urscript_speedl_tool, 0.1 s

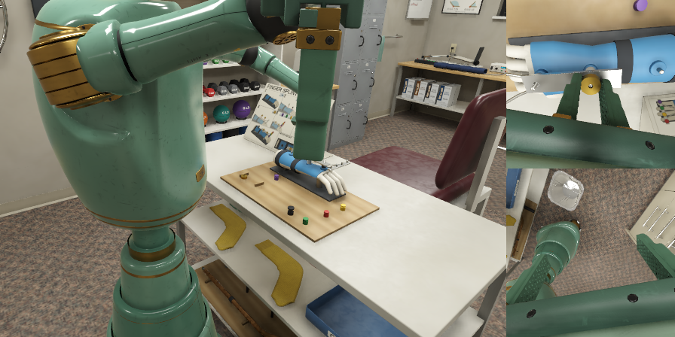R 52 84 284, 0 100 0, -18 0 -98, 110. L 225 484 1189, 0 100 1, -35 0 94, 23. Base. Camera 620, 1 42 91, 100 -3 0

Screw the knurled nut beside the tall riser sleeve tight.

speedl(in_tool([0.000, 0.000, 0.000, 0.00, 0.00, 0.00]), a=5) # right
rq_move(0) # right
speedl(in_tool([-0.001, -0.001, 0.010, -0.01, 0.04, 1.88]), a=5) # left
rq_move(223) # left
set_base([0.000, 0.000, 0.00])
